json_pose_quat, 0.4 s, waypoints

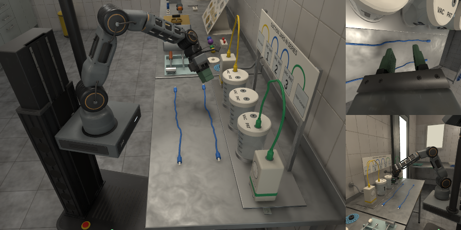R 503 226 176, 53 -33 -78, 40 -71 58, 42. Base. Camera 641 -838 795, -22 76 -61, 97 24 -5
{"arm": {"position": [0.503, 0.226, 0.176], "rotation": [0.253, 0.900, 0.284, 0.215], "gripper": 0.042}, "base": [0.000, 0.000, 0.000]}

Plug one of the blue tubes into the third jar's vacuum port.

{"arm": {"position": [0.502, 0.146, 0.153], "rotation": [0.335, 0.831, 0.434, 0.096]}}
